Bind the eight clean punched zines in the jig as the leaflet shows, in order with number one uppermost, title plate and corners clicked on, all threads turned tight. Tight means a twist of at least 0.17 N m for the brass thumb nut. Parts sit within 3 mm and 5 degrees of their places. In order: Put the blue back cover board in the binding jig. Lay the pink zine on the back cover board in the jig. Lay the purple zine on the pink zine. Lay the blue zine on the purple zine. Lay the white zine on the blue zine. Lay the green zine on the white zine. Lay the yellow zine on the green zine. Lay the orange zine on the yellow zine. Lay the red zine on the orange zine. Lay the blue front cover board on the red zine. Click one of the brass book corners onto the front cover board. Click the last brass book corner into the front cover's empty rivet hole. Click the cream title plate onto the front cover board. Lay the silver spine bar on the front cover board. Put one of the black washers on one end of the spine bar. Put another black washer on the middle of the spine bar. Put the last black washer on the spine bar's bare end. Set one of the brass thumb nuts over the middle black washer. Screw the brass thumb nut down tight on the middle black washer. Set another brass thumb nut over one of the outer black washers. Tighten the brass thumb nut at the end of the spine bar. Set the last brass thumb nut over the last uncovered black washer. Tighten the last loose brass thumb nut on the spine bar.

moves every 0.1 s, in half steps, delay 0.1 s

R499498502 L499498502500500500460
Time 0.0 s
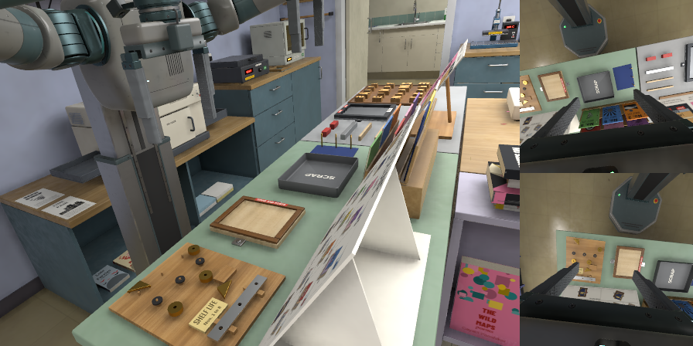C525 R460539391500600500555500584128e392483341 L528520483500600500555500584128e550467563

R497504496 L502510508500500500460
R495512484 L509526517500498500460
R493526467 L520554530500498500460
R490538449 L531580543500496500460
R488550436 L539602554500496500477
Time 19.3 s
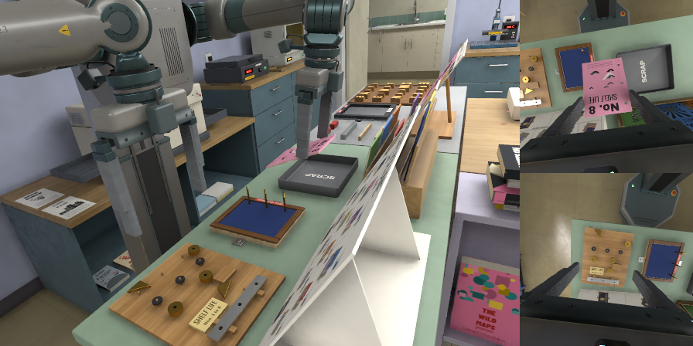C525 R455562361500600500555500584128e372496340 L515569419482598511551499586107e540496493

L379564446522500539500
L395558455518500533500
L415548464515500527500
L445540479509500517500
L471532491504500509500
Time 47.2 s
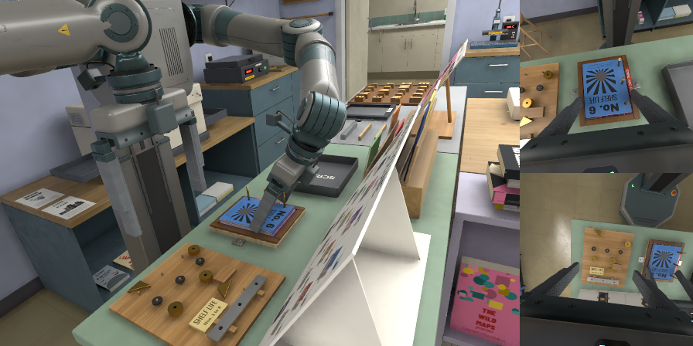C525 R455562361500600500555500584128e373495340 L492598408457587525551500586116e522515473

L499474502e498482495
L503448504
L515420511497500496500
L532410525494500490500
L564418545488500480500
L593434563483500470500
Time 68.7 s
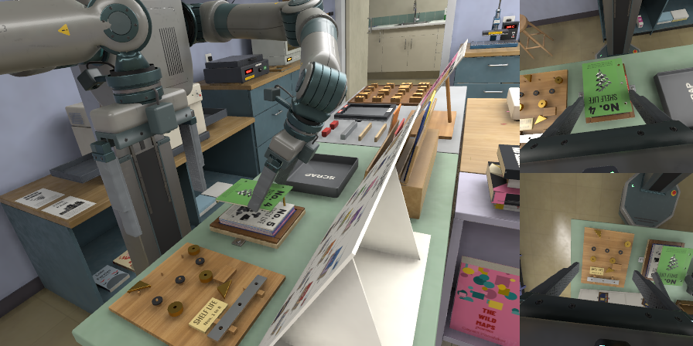C525 R455562361500600500555500584128e373495340 L492587408457587525550500586107e524503473

L498524503
L498534503
L500542504
L500542504
L499534502
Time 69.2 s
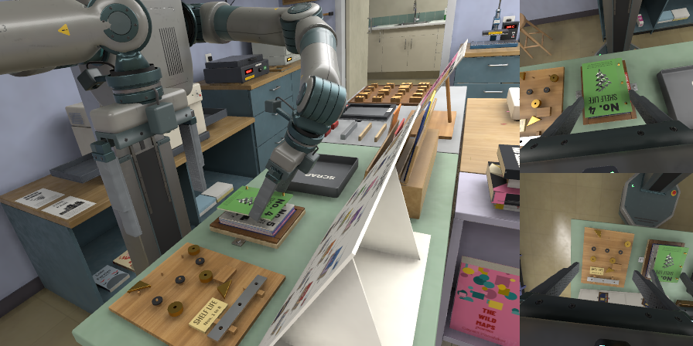C525 R455562361500600500555500584128e373495340 L492592408457586526550498586107e522507471

L499532502
L499522502
hold
hold
hold
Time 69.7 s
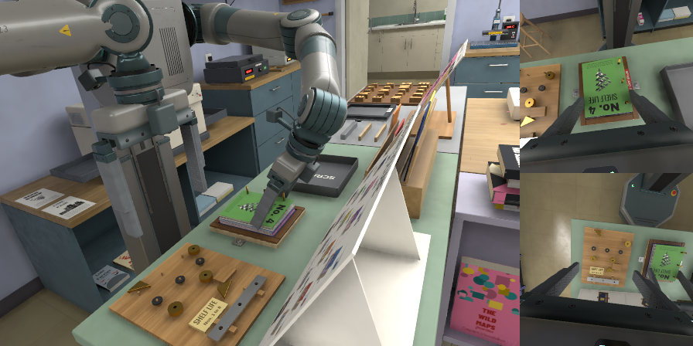C525 R455562361500600500555500584128e373495340 L492596408457587525550500586107e523509472

hold
hold
L498498503500500500510
L498498503500500500509
hold
hold
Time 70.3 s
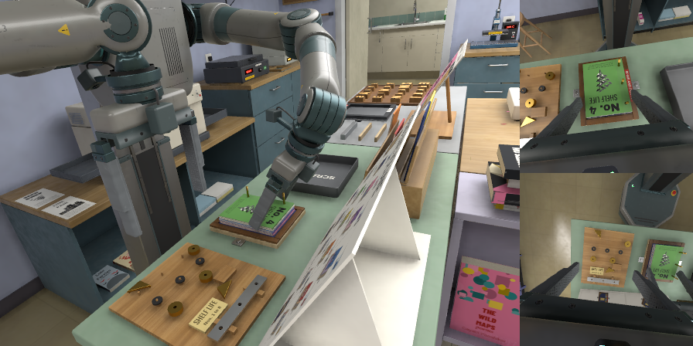C525 R455562361500600500555500584128e373495340 L491596408457587525550500586116e523509472

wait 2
L501474503
L503448504499500497500
L517426510495500493500
L535420519492500486500
L564428533486500476500
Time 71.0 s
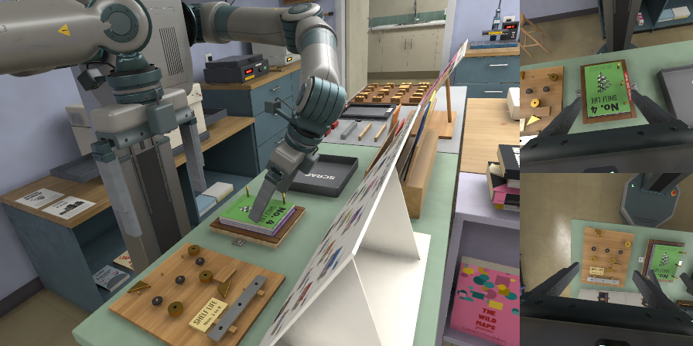C525 R455562361500600500555500584128e373495340 L493589408459588524550500586116e526502475

L589440545480500466500e560406570
L608448553477500460500e560400581
L616452555473500458500e553398585
L617452556474500456500e546404590
L618452555474502456500e540410593
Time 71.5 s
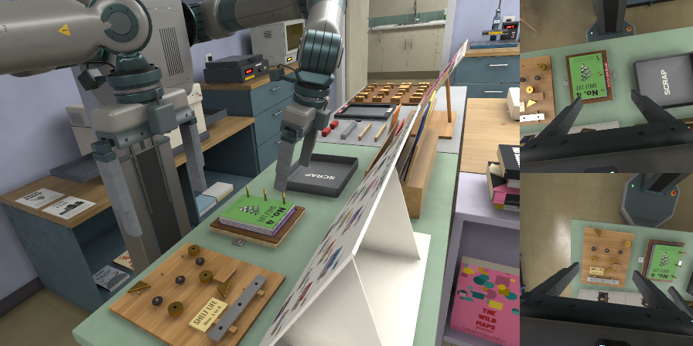C525 R455562361500600500555500584128e372495340 L512578417482598511550500586116e538482491

L618450555474502456500e532414591
L618448555474500456500e528422593
L617448556474500456500e523426595
L617446556474500456500e519438593
L617446556472500455500e516446591
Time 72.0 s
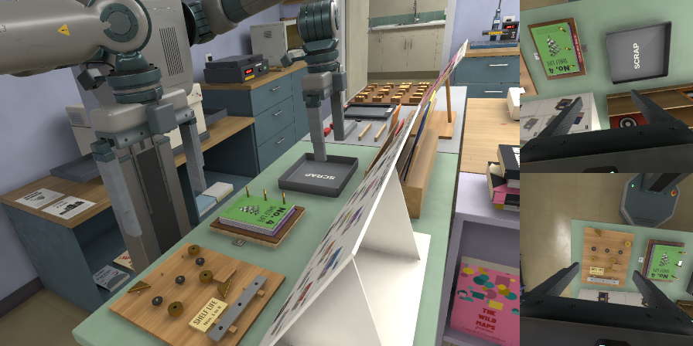C525 R455562361500600500555500584128e372495340 L535568427513599493551500586116e544465511

L617444556473500453500
L617444556473500453500
L616442555474500456500
L616442555474500456500
L616442555474500456500e525526608
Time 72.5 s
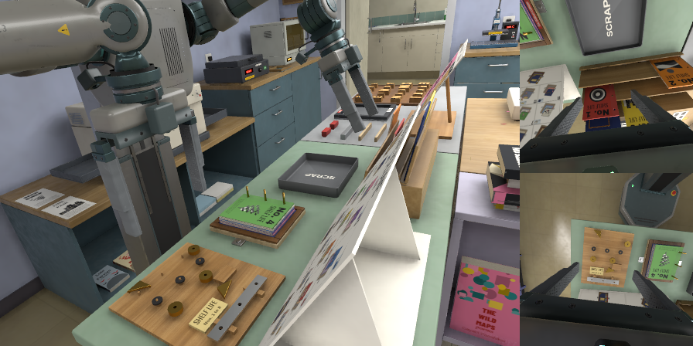C525 R455562361500600500555500584128e372495340 L559558438542587475551500586116e547458531

L612444553474500456500e526542606
L607452550475500459500
L592478535480500466500
L574506519486500476500
L554526502
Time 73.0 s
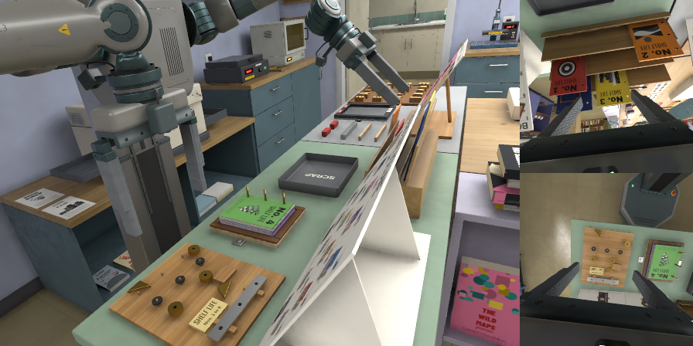C525 R455562361500600500555500584128e372495340 L580549447563568463551500586116e551466548

L538534494
L522524494
L508514498
hold
hold
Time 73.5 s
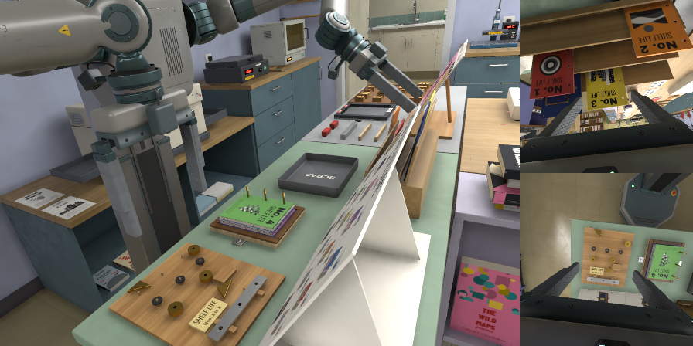C525 R455562361500600500555500584128e372495340 L587554446566565461551500586116e552471547

hold
hold
hold
L505506498
L512512495500498500500
L520520488
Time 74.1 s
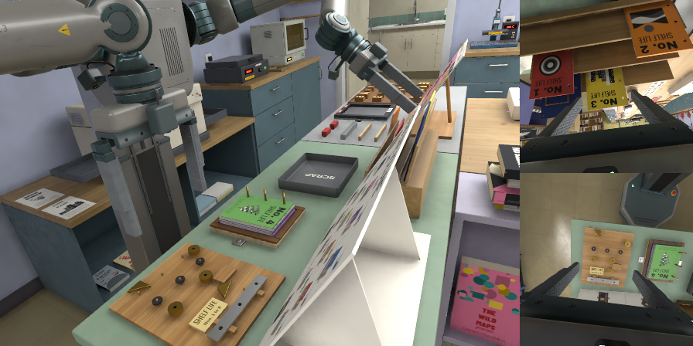C525 R455562361500600500555500584128e372495340 L587555446566565461551500586116e552472547

L524524486
L524522486
L519518490
hold
L504504500
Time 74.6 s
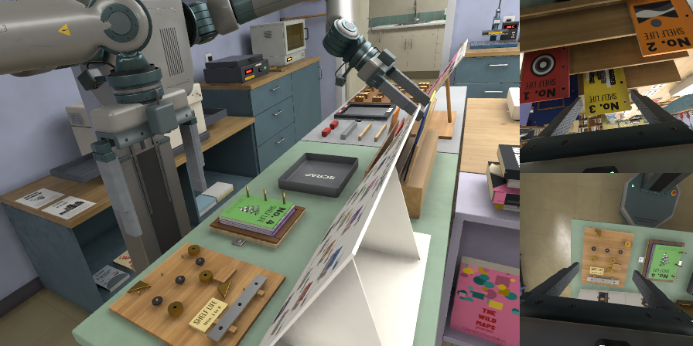C525 R455562361500600500555500584128e372495340 L592559443566565462550500586116e553475544

hold
hold
L501498503498500499460
L501498503498500499460
L499498502500500500460
